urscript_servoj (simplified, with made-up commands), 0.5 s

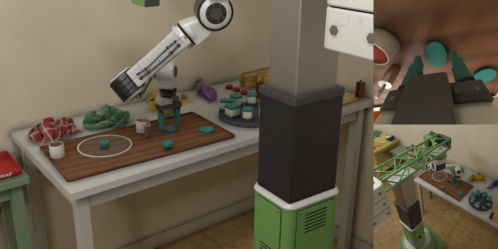R joints -66 52 106 105 -49 -87 -47, 680 -14 34, 0 0 -100, 2 -100 0, 60. Torso joints 577. Base. Camera -1069 923 810, 80 -47 -37, -51 -86 -3
servoj([-1.1564, 0.9019, 1.8570, 1.8337, -0.8556, -1.5171, -0.8134])
rq_move(92)
set_torso([0.577])
set_base([0.000, 0.000, 0.0000])

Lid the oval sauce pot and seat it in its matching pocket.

servoj([-1.1585, 0.8848, 1.8706, 1.8027, -0.8377, -1.4931, -0.8066])
rq_move(157)
set_base([0.000, 0.000, -0.0001])
